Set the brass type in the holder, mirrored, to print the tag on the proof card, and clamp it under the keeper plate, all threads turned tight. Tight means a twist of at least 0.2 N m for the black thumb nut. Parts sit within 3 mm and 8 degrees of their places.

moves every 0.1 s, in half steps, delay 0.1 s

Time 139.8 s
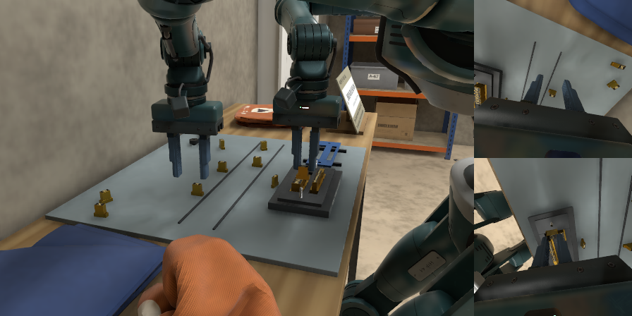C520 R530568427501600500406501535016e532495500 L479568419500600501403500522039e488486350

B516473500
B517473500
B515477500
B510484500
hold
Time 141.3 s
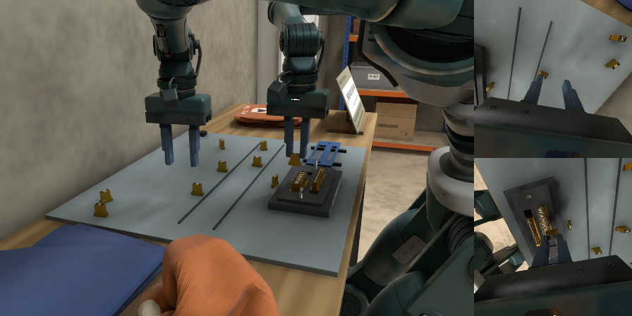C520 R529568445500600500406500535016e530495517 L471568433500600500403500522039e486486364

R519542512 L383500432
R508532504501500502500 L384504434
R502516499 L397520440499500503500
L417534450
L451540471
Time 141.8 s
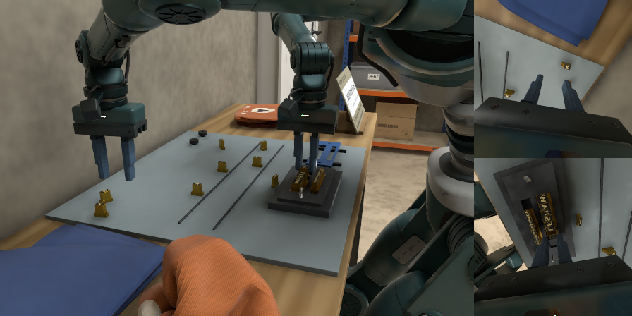C520 R533576447500600500406500535016e531499519 L444570417501600500402501522039e486491360

L479538491
L496524501
L500508500
hold
hold
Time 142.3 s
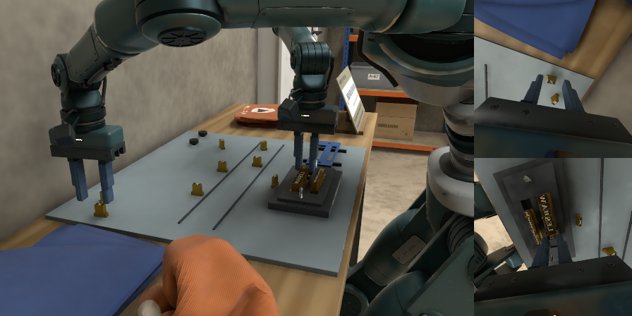C520 R534576447500600500406500535016e531499519 L438577413500600500403500522039e485496362

hold
R497502499
R497504499500498500500
R499506498
R499508498
R500510500
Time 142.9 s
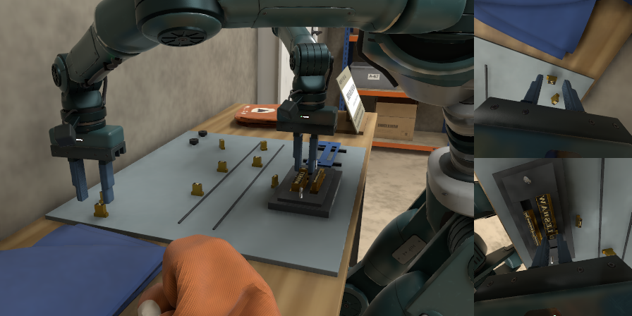C520 R533577447500600500406500534016e530500518 L438577413500600500403500522039e486496362

R500510500
R500510500
R500500500
hold
hold
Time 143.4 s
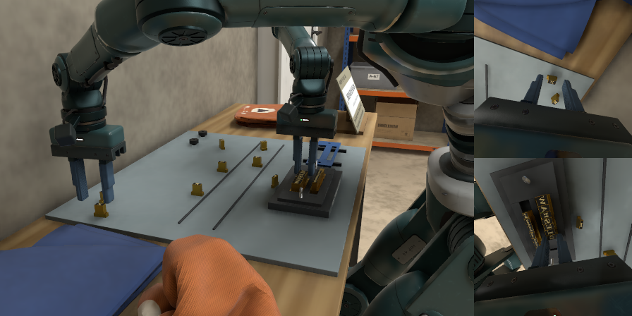C520 R533578447500600500406500534016e530500518 L438577413500600500403500522039e486496362

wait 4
R502500499
hold
R502502499
hold
R502504499
R502508499
R502510499
R500500500
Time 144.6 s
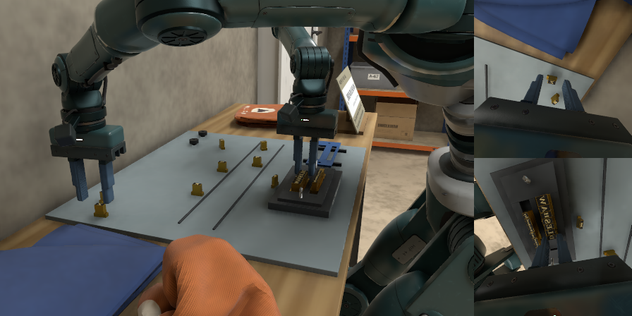C520 R533578447499600500406499535016e530500518 L438577413500600500403500522039e485496362

hold
hold
R502500499
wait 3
R501500497
hold
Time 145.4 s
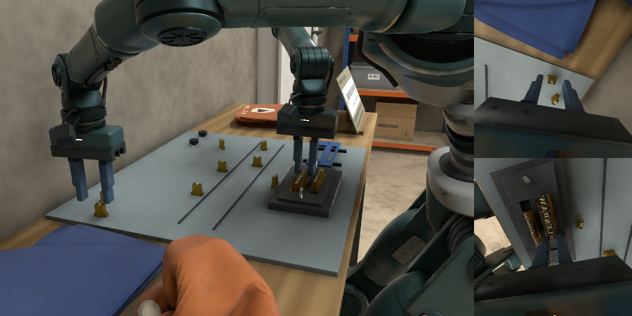C520 R533578447499600500406499535016e530500518 L438577413500600500403500522039e485496362

R501500497499500498510
R502500499499500498509
hold
hold
R500496500 L501500502
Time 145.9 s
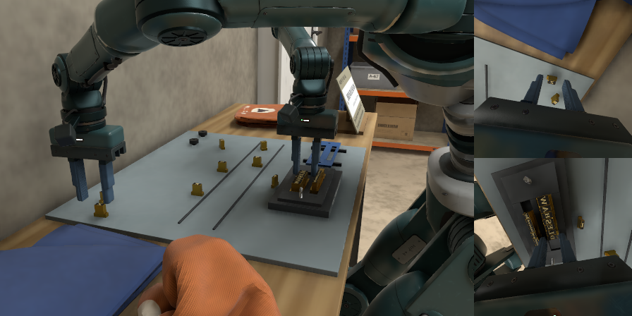C520 R533578447500600500406500534025e530501518 L438577413500600500403500522039e486496362

R500478500 L503500509
R497460510500504500500 L506500517500502500500
R488462543500520500500 L508500521500504500500
R479472580500538500506 L507500519
R471486611500550500500
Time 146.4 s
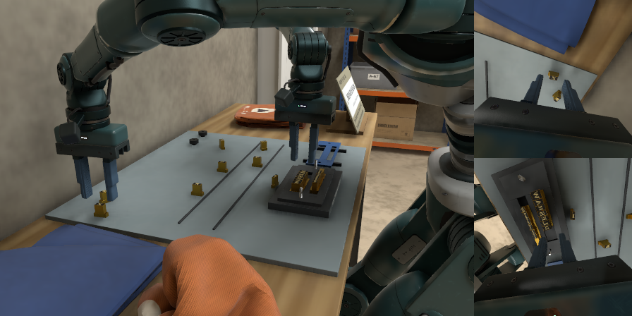C520 R532572452500600500410500543025e532497522 L439577416500600500403500524039e485496363

R467494623500556500500
R466500628500560500500 L500500500
R466500628502560499500
R466502628502558499500
R466504626502556499500
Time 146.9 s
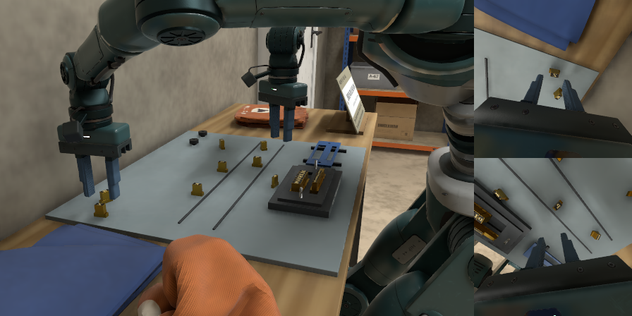C520 R524570484500600500443500582031e553494547 L439577417500600500403500524039e485496364

R471514611500552500500
R476524592501544502500e548506525
R485530557503528501500
R491528527
R496520508500502500500
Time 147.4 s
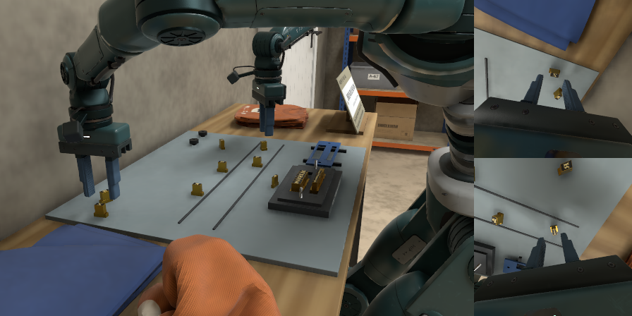C520 R518575507500600500476500597031e568495557 L439577417500600500403500524039e485496364

R499508503
hold
hold
L500510500500500500487
L497520499
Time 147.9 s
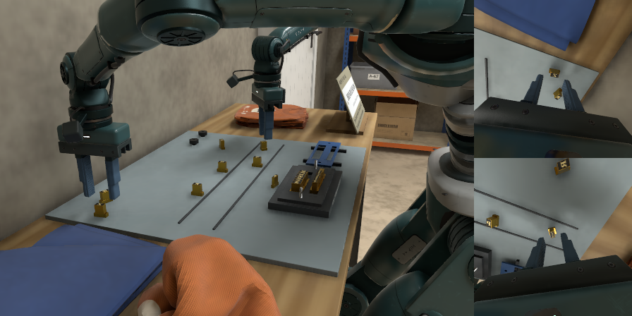C520 R518577508500600500476500597031e568496557 L439577417500600500403500524039e485496364

L499524498
L500522500
L501518502
L500512500
hold
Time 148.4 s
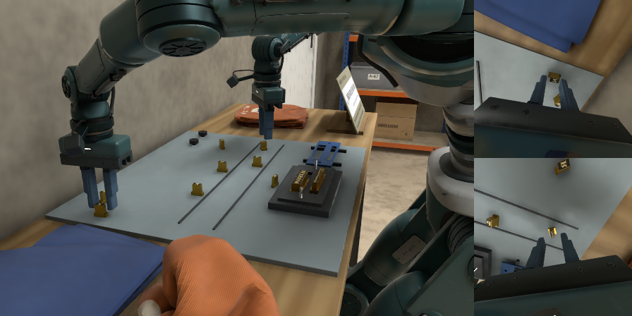C520 R518577508500600500476500597031e568496557 L439582417500600500403500524026e485499365

L500500500500500500487
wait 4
L500500500500500500495
hold
hold
L500478500
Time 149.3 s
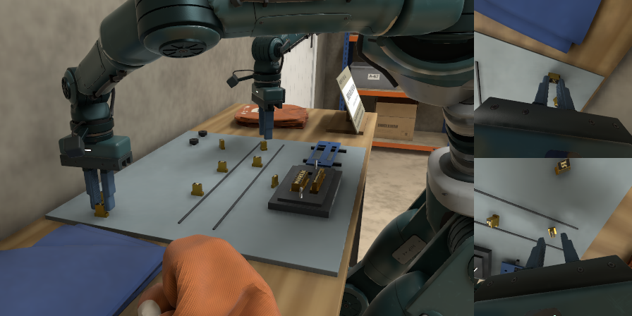C520 R518577508500600500476500597031e568496557 L439582417500600500403500524016e485499365

L505454502
L532432512
L565428521500502500500
L597448530500504500500
L616478536499504498500e507468485
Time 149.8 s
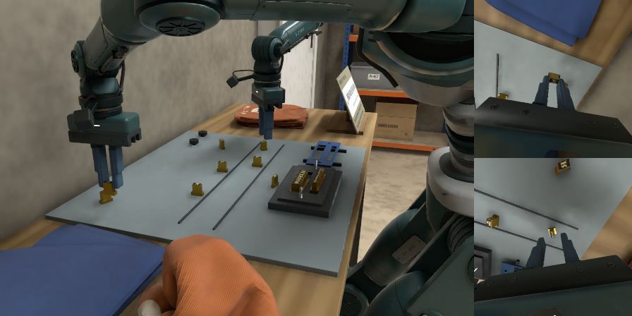C520 R518577508500600500476500597031e568496557 L445571420499600500403499525016e486492361

L626498541499504498500
L624500541499504498500
L627500543499504498500
L626500541501504497500
L627500543501504497500
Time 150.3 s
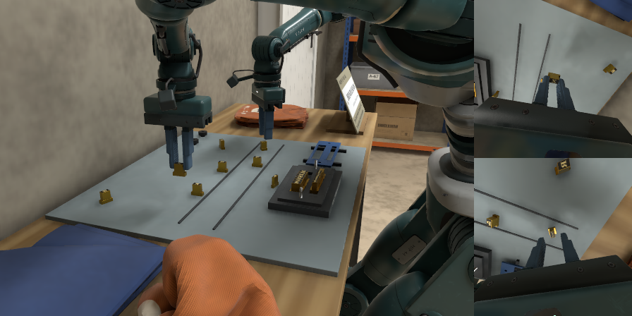C520 R518577508500600500476500597031e568496557 L476568430499600500404500528016e486486360

L626500541499504498500
L626502541500504500500e490492572
L626502541500504500500
L626500541499504498500
L622504540499504498500
